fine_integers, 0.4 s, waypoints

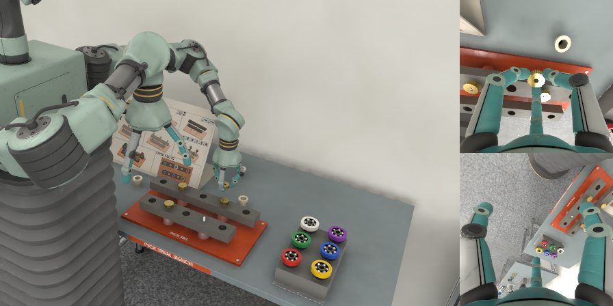R 383 14 446, 0 0 -100, 0 100 0, 142, tips 0 -82 147, 71 41 147, -71 41 147. L 367 452 107, 0 0 -100, 77 63 0, 24, tips 0 20 146, 18 -10 146, -18 -10 146. Base. Camera 880 -658 971, -35 78 -52, 89 45 6
38260,1406,44561,-46,-31381,13,14210,0,-8183,14668,7070,4081,14674,-7071,4081,14674,36717,45239,10738,13416,28387,2,2431,0,2002,14558,1754,-1017,14562,-1765,-978,14552,0,0,0

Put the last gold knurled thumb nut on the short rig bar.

38269,1425,44553,-43,-31371,21,14210,0,-8180,14669,7068,4079,14675,-7068,4079,14675,37654,34840,15630,4227,31122,38,939,0,1191,14226,647,-367,14025,-573,-387,13966,21,7,1
